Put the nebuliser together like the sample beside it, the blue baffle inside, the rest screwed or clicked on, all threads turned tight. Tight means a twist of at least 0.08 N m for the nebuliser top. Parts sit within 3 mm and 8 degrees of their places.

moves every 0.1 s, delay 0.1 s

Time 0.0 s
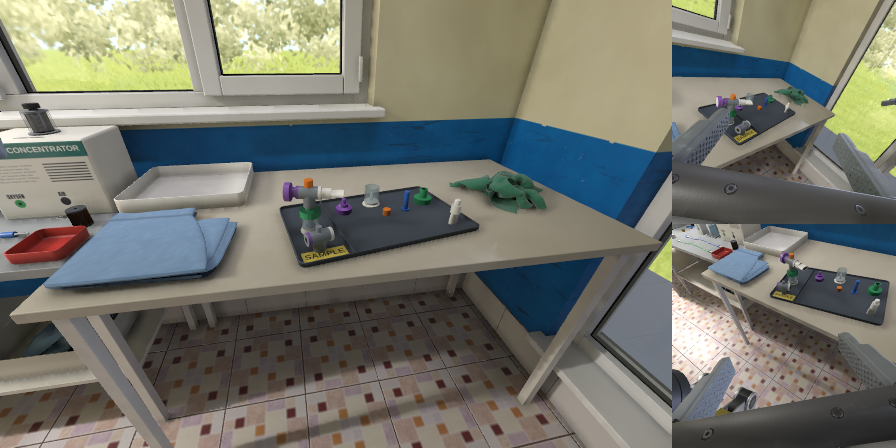C530 R580518295436552556560490579110e619556237 L449510292563512576577489438110e383565231 E476531

hold
B503500497
B511500490
B523500479
B535499468
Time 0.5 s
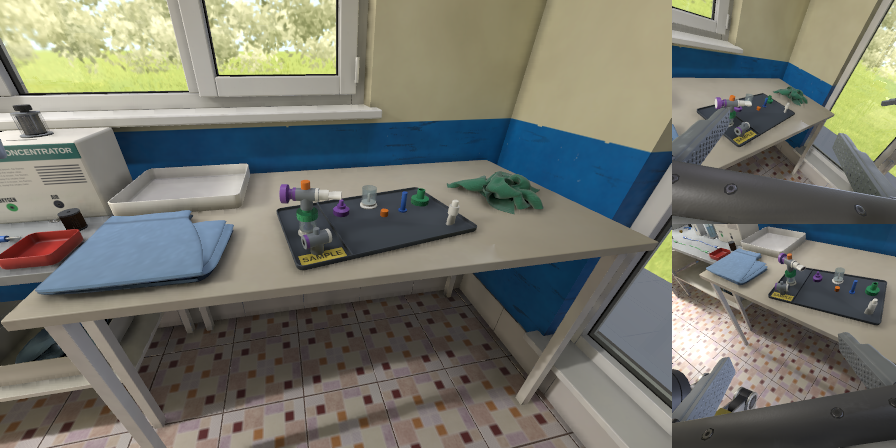C530 R580518295436552556560490579110e619556237 L449509292563512576577489438110e383565230 E476531

R500500501 B545498459
B553498452
L501500501 B559497446
R500501500 B563497442
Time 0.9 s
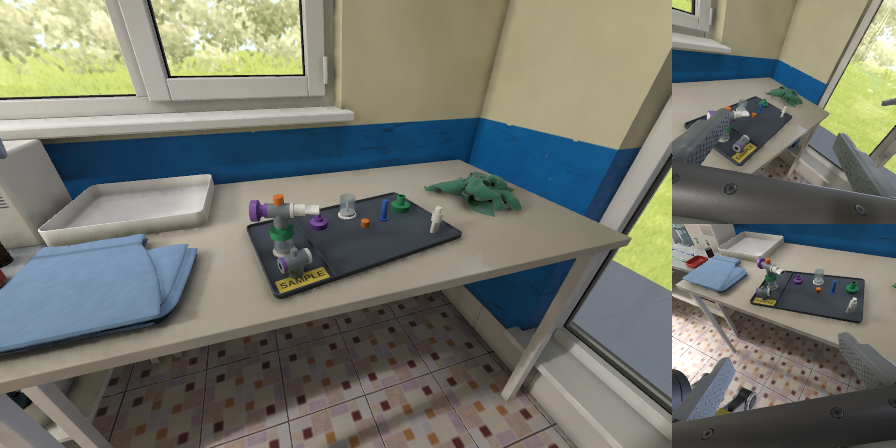C530 R580518295436552556560490579110e620556237 L449509292563512576577489438110e384565226 E476531

R501501500 L501500501 B566496440
B567496439
B565496440
B560497444
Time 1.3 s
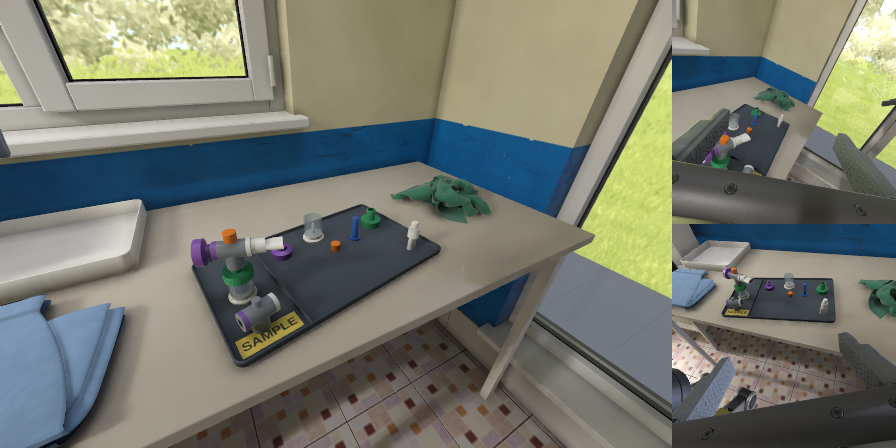C530 R580518295436552556560490579110e620556236 L450510292563512576577489438110e384565225 E476531

B554497450
B547498457
R500500500 B538499465
B528499474
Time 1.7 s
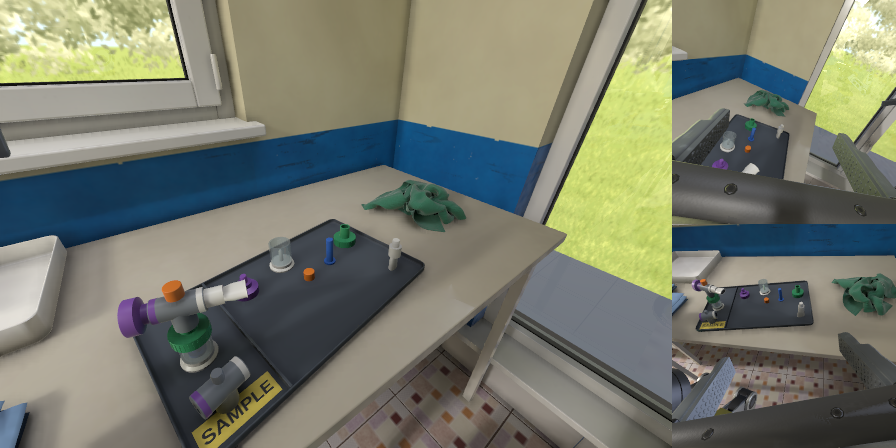C530 R580518295436552556560490579110e620556237 L450510292564512576577489438110e384565228 E476531

B516499484
R500500500 L500500499
hold
hold
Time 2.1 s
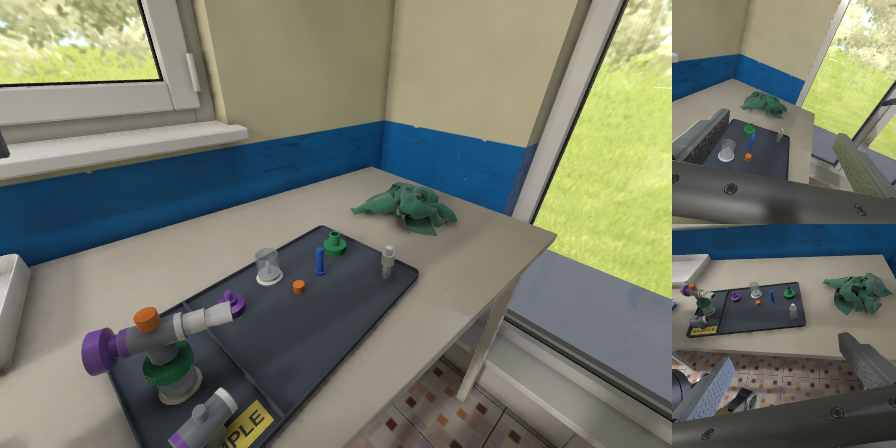C530 R580518295436552556560490579110e619556237 L449510292564512576577489438110e383565232 E476531

hold
hold
hold
E509505
E526515
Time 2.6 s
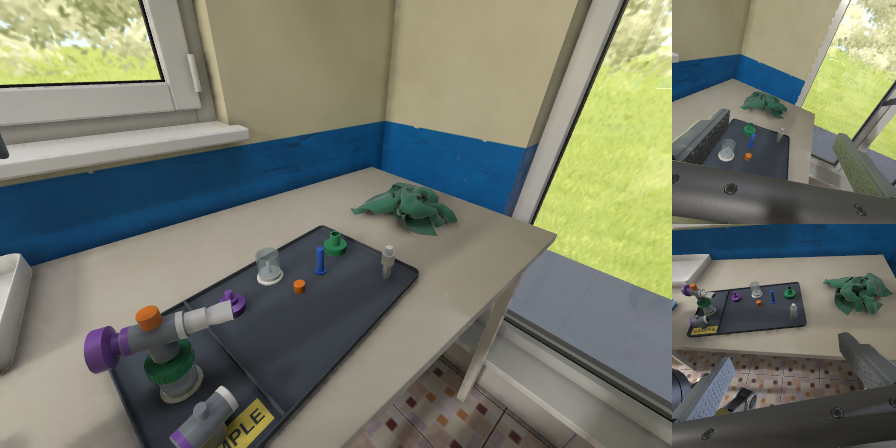C530 R580518295436552556560490579110e619556237 L450510292564512576577489437110e383565232 E476531

E540523
E537521
hold
hold
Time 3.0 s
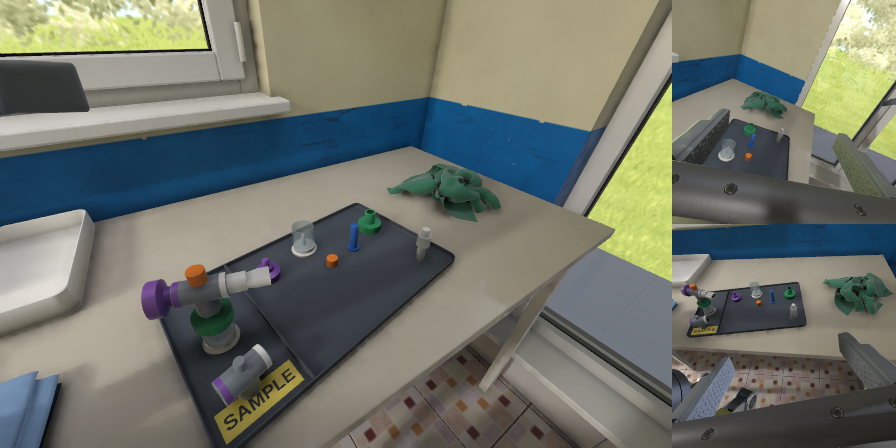C535 R589516284444552565571490570110e619554221 L459508299574512567568489427110e385563248 E484535

hold
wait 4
L500501500
L502504501499500502500
L504510503497501505500
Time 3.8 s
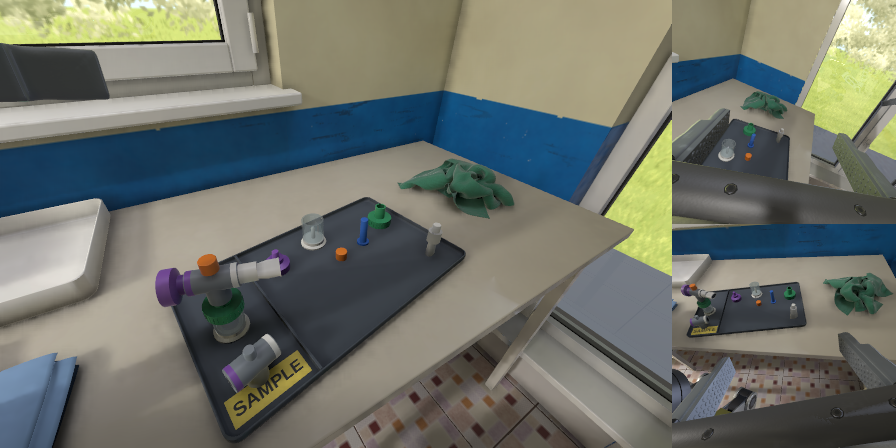C536 R590516282446552566572490568110e619554218 L461508300575512565566489426110e385563251 E485536

L506517505495501508500e495490499
L506525506494501511500e493486496
L505531507492501514500e492484497
L503537508490501517500e491483498
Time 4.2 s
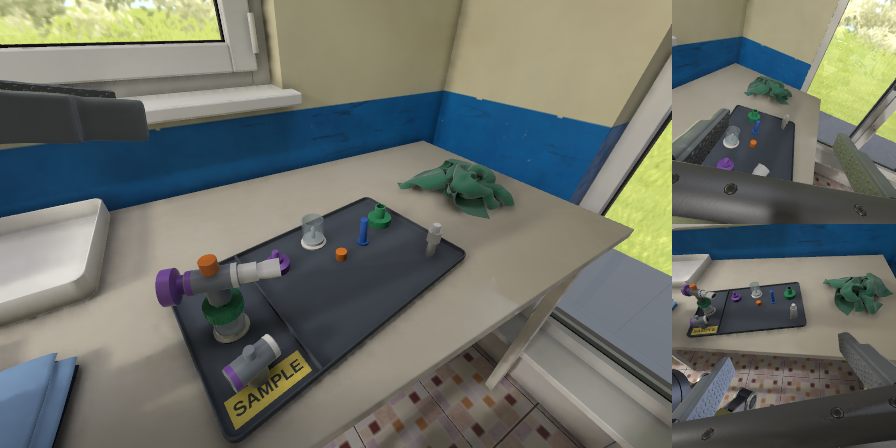C536 R590516282446552566572490568110e619554218 L463515302574524563566491426110e383560251 E485536

L499543507489500519500e491480496
L493546506488499519500e491479493
L487548504486499519500e491479492
L481549502485499519500e491479491
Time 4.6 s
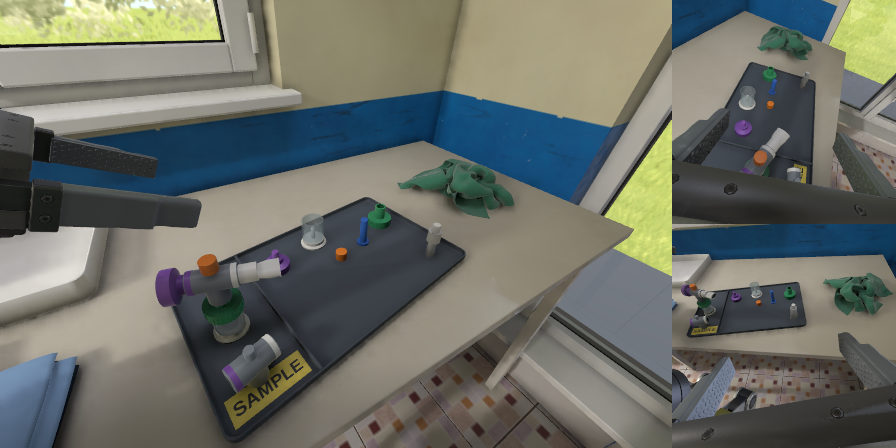C536 R590516282446552566572490568110e619554218 L462533305564553556568497426110e380552249 E485536

L476548500486498519500e492480490
L472544497486497518500e493482490
L470540494486497516500e494482489
L470536492487497513500e494484487
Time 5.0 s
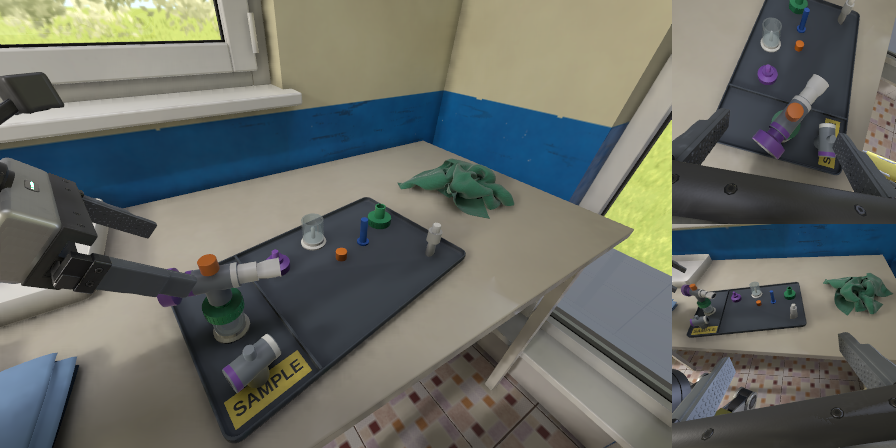C536 R590516282446552566572490568110e619554218 L453553305544579544570501429110e376543244 E485536

L472530491488497511500e496487490
L476524491490497509500e497492492
L481517492492498507500e497494493
L486512494494498505500e499495497
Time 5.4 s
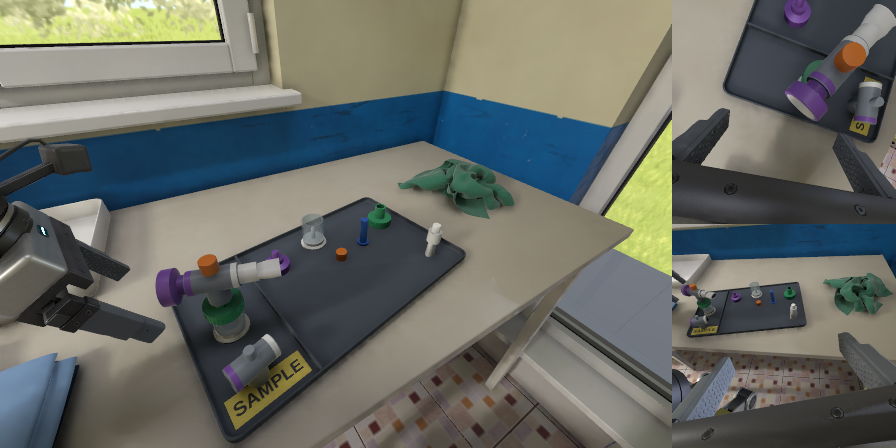C536 R590516282446552566572490568110e619554218 L441567302528591530573500432110e374538239 E485536

L492506497497499503500e500497499
L497502499
hold
hold
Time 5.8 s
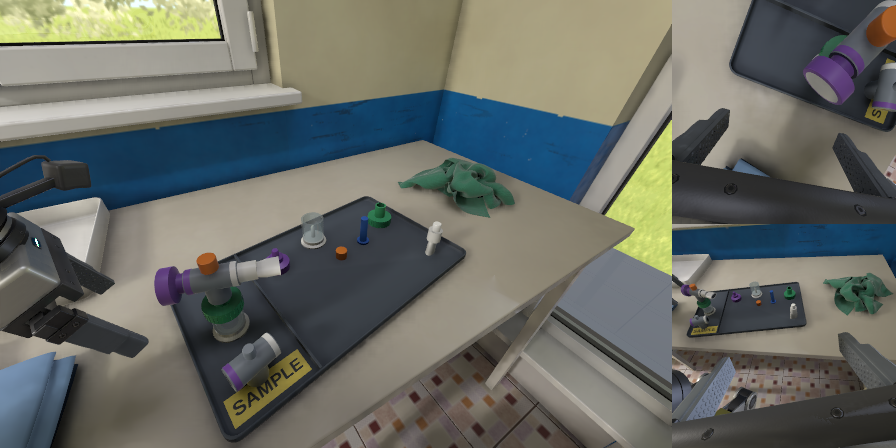C536 R590515282446552566572490568110e619553218 L437569300523594525574500433110e373536238 E485536

hold
R500500503
R500500510498502500500
R499500519496504499500
R497501529495505498500e508485514
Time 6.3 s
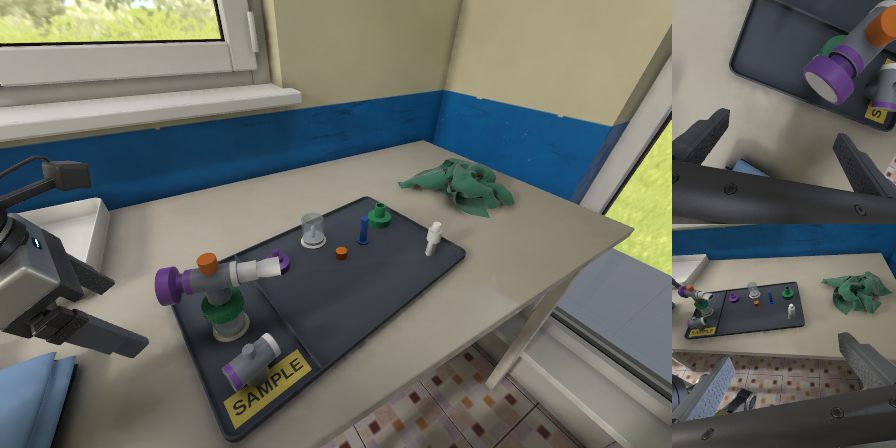C536 R590515285447553566574491567110e620553219 L437569300523594525574500433110e373536238 E485536

R496502538494506498500e511483524
R493504546493507498500e512480529
R489507553493508497500e511476531
R484511558494508496500e509475536
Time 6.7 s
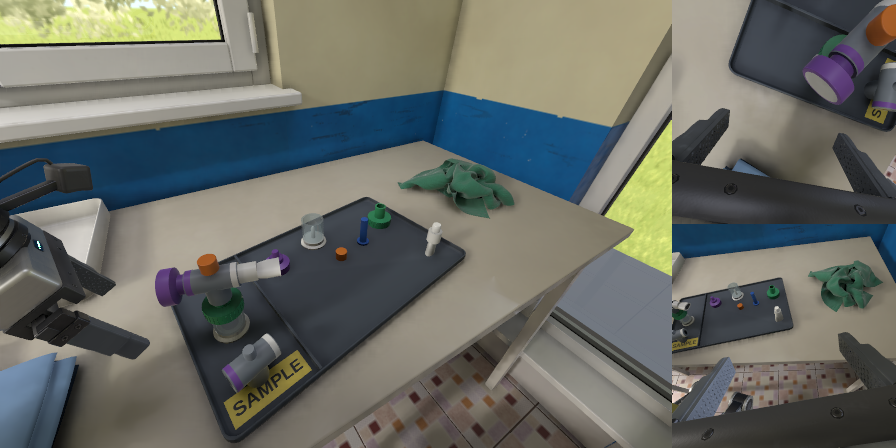C536 R587517302455562565579495561110e624545228 L437570300523594525574500433110e373536238 E485536

R479516561495508496500e507478541
R472521563496507496500
R464527562497506496500
R456532558499504496500
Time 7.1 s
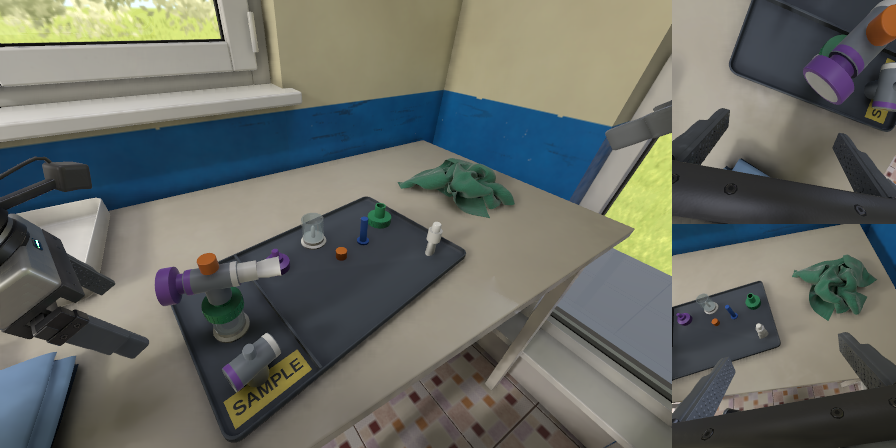C536 R577524329466569564585494552110e627535246 L437569300523594525574500433110e374536238 E485536

R450536551
R445538543501499500500
R441540535502497501500
R438540525502495502500
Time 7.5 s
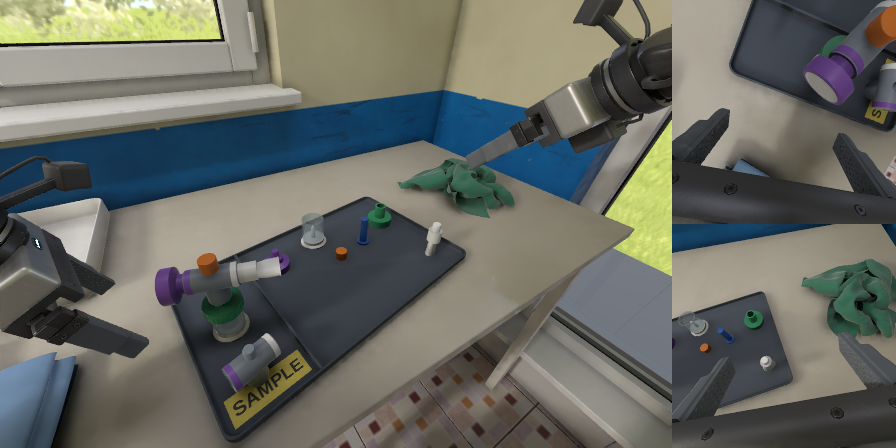C536 R555540349468570564585492551110e623532269 L437569300523594525574500433110e374536238 E485536

R439539515502494504500
R443536507501494505500
R448531502501494505500
R455525498501494505500
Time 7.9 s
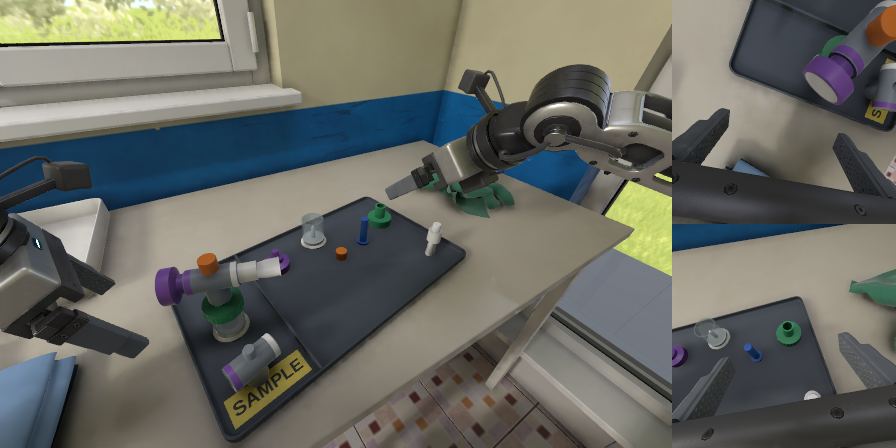C536 R530556355459567562581496558110e615537286 L437569300523594525574500433110e373536238 E485536

R465519495500495505500
R476514495500496504500
R486508497
hold
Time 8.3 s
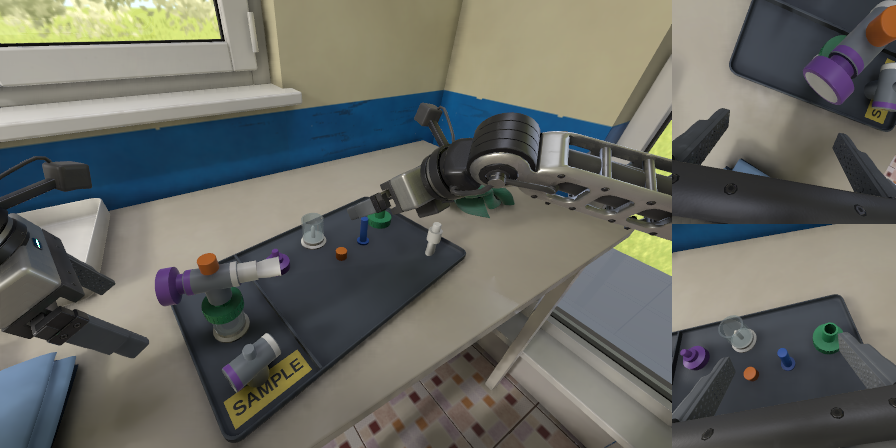C536 R516564354451564559577500564110e609542294 L437569300523594525574500433110e374536238 E485536

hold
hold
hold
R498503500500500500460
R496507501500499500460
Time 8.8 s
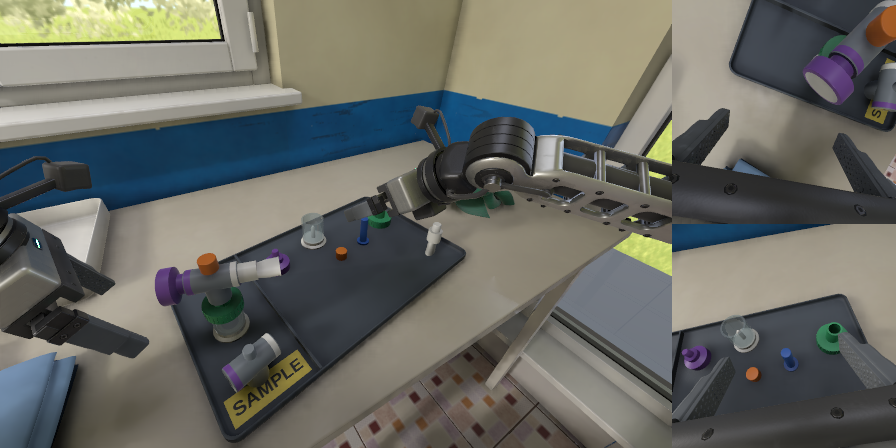C536 R516564353451564559577500564110e608542294 L437569300523594525574500433110e374536238 E485536

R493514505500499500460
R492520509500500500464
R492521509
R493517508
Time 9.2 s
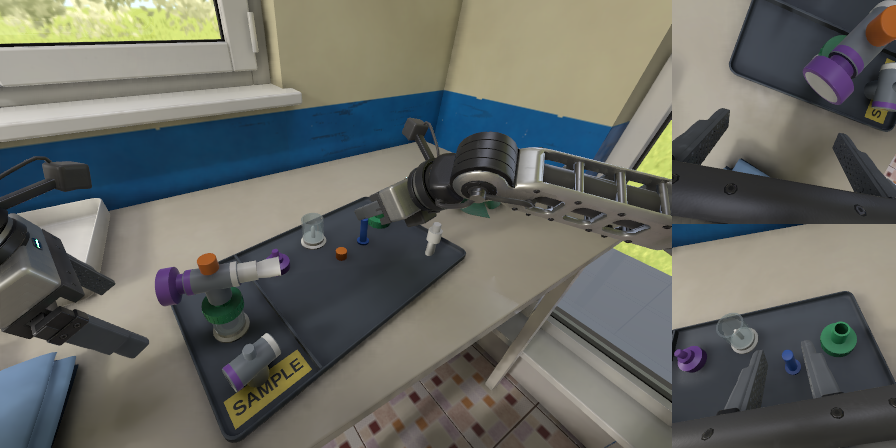C536 R513570356451564559577500564034e606545296 L437569300523594525574500433110e374536238 E485536

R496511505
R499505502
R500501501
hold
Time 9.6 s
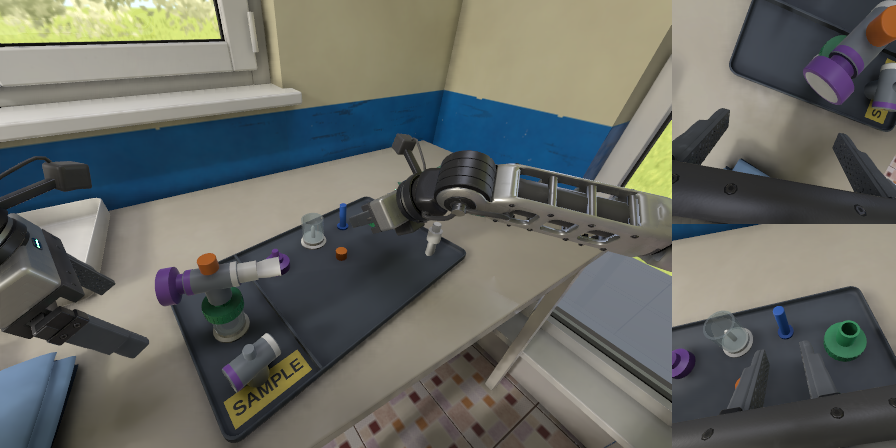C536 R511575358451564559577500564034e604547298 L437569300523594525574500433110e374536238 E485536

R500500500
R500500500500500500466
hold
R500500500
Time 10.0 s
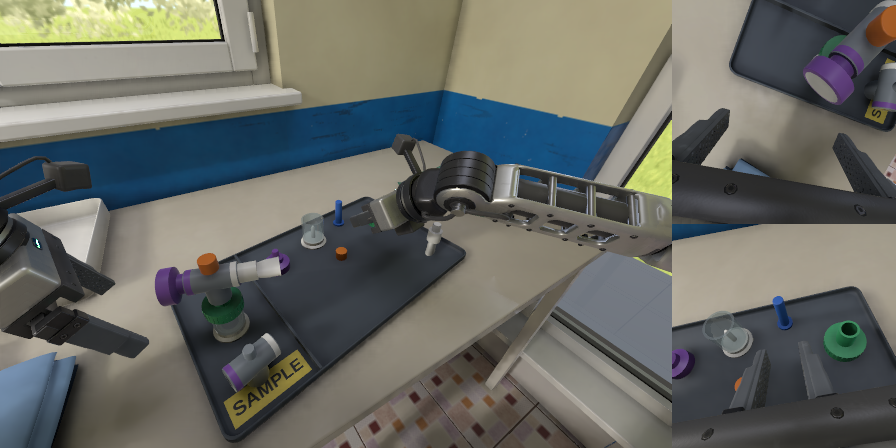C536 R511575358451564559577500564016e604547298 L437569300523594525574500433110e373536238 E485536

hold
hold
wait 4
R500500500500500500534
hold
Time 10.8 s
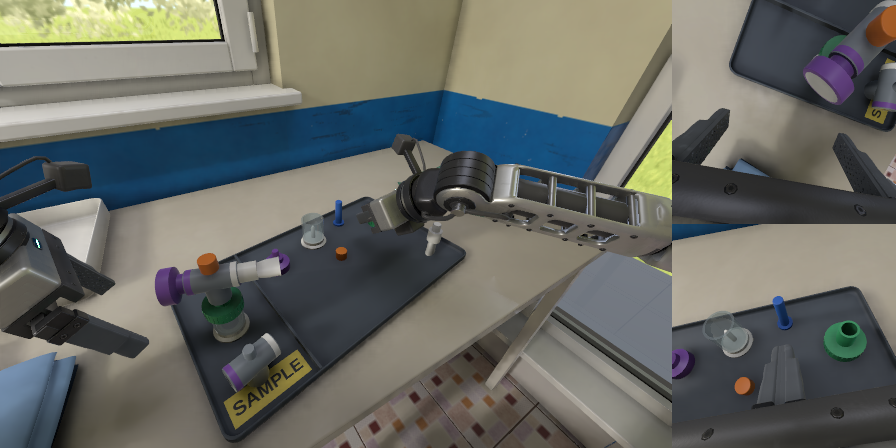C536 R511575358451564559577500564000e604547298 L437569300523594525574500433110e374536238 E485536

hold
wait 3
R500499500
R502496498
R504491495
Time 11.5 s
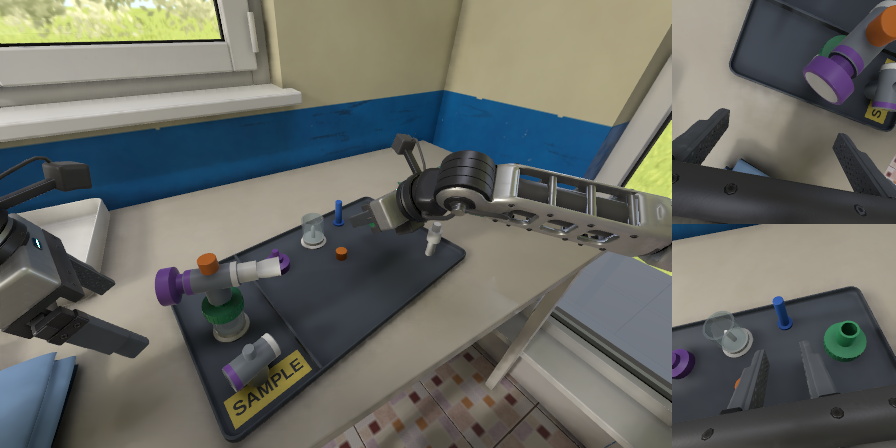C536 R511575358451564559577500564034e604547298 L437569300523594525574500433110e374536238 E485536

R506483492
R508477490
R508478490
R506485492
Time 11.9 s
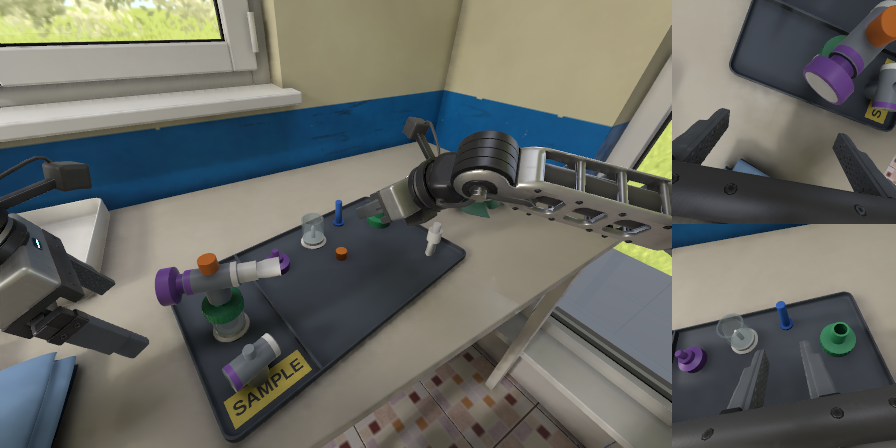C536 R514567354451564559577500564034e607544296 L437569300523594525574500433110e374536238 E485536

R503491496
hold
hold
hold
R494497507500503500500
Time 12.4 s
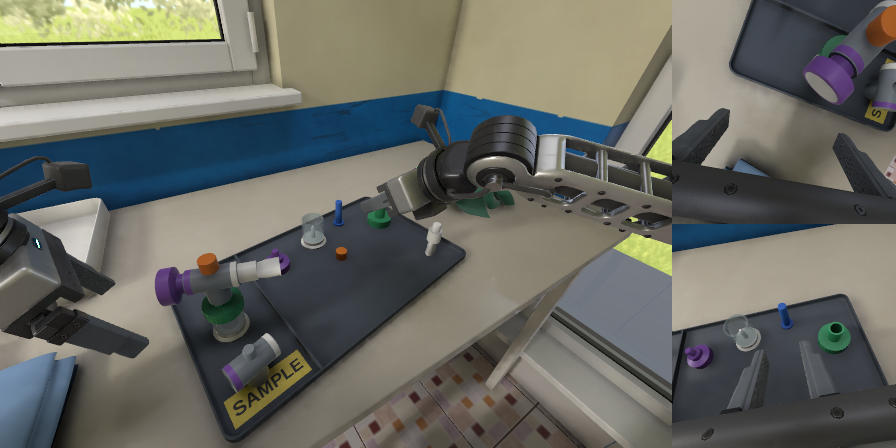C536 R515564353451564559577500564034e608543294 L437569300523594525574500433110e374536238 E485536

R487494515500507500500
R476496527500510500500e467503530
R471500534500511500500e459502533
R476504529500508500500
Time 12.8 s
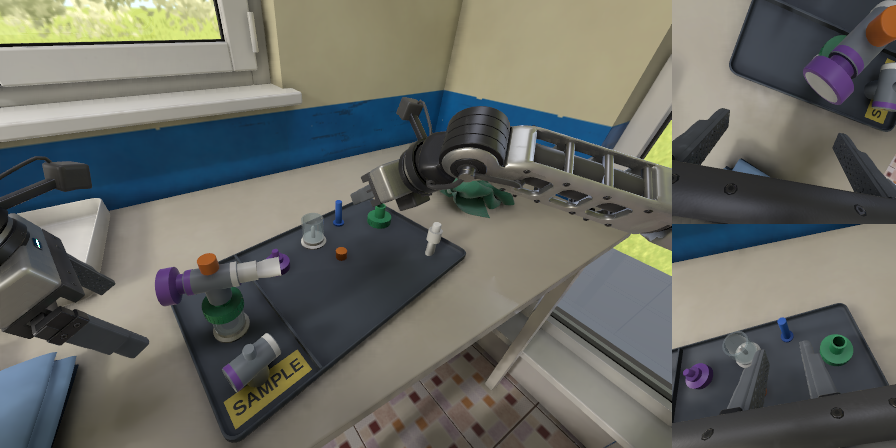C536 R510563359456564563582500557034e600544302 L437570300523594525574500433110e373536238 E485536

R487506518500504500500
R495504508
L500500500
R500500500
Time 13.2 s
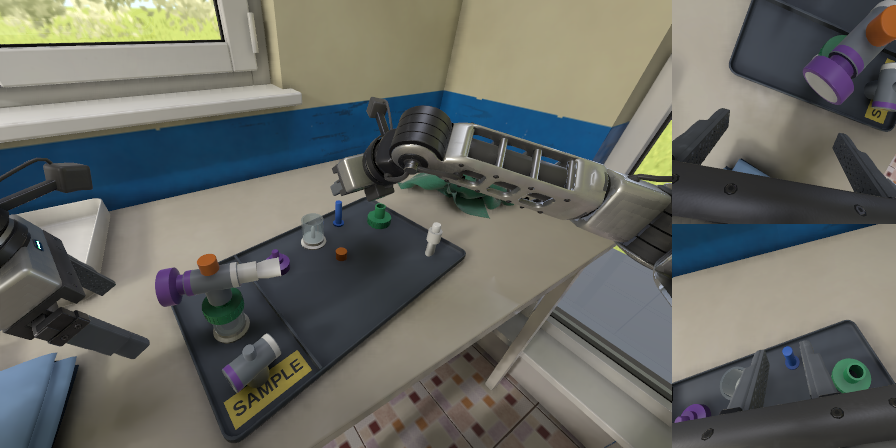C536 R503564368461565566586500551034e591545309 L437570300523594525574500433110e373536238 E485536

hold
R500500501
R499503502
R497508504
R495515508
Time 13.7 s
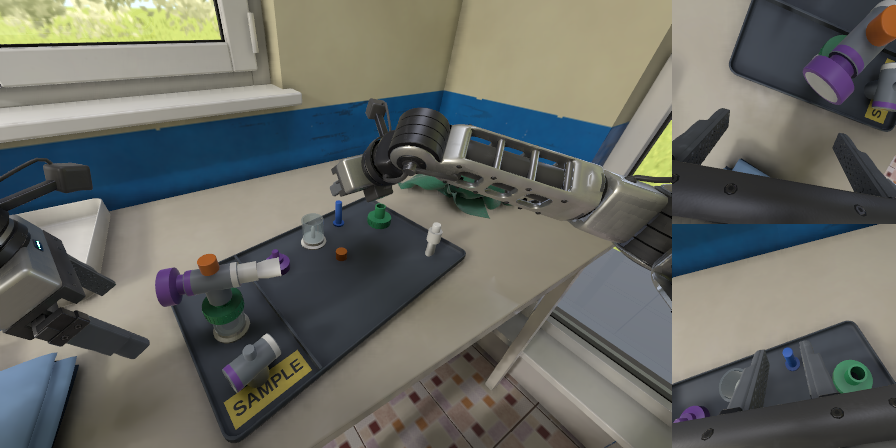C536 R502565368461564566586500551034e590545309 L437570300523594525574500433110e373536238 E485536

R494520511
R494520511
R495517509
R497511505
